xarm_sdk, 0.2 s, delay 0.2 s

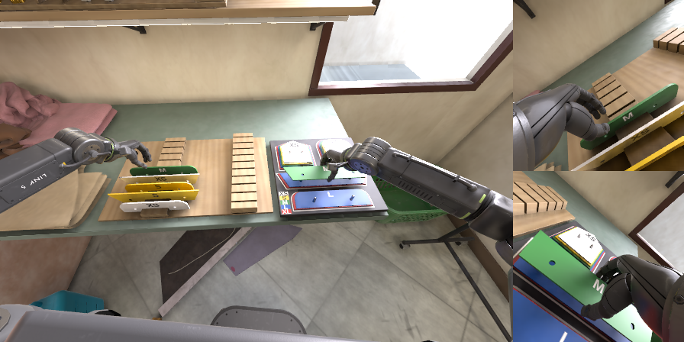R 564 -194 62, -1 8 -100, 99 17 1, 51, tips 13 6 105, 18 71 105, 3 70 106, -11 70 103, -23 66 92. L 533 399 90, 3 -20 -98, -99 -13 0, 14, tips 12 -26 104, 20 -53 105, 5 -52 105, -8 -33 56, -18 -33 50. Base. Head 4 51. Camera 129 6 582, 63 5 -78, 8 -100 0
right.set_servo_cartesian([564.4, -194.1, 61.6, 179.5, -4.8, 99.7])
right.set_gripper_position(542)
right.move_thumb(13.2, 6.5, 104.8)
right.move_index(17.9, 70.6, 105.5)
right.move_middle(3.4, 70.4, 105.7)
right.move_ring(-10.5, 70.5, 102.5)
right.move_little(-22.8, 66.1, 91.9)
left.set_servo_cartesian([532.9, 399.4, 90.2, -179.8, -11.8, -82.5])
left.set_gripper_position(149)
left.move_thumb(12.4, -25.7, 104.1)
left.move_index(20.1, -52.6, 105.4)
left.move_middle(5.4, -52.4, 105.0)
left.move_ring(-8.3, -33.4, 55.7)
left.move_little(-17.7, -33.3, 49.6)
base.move(0.0, 0.0, 0.0)
head.move(4.4, 51.0)

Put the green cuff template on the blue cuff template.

right.set_servo_cartesian([564.8, -195.0, 39.8, 179.3, -4.5, 99.9])
right.set_gripper_position(384)
right.move_thumb(12.7, 14.0, 104.7)
right.move_index(17.4, 67.1, 105.5)
right.move_middle(3.4, 67.9, 105.2)
right.move_ring(-10.4, 69.8, 102.5)
right.move_little(-22.8, 66.0, 91.9)
left.set_servo_cartesian([533.4, 394.9, 54.8, -180.0, -11.9, -82.3])
left.set_gripper_position(48)
left.move_thumb(12.4, -29.7, 104.1)
left.move_index(20.2, -45.8, 105.4)
left.move_middle(5.4, -47.4, 105.0)
left.move_ring(-8.3, -33.9, 55.3)
left.move_little(-18.4, -33.3, 48.9)
base.move(0.0, -0.1, 0.0)
head.move(4.5, 51.0)
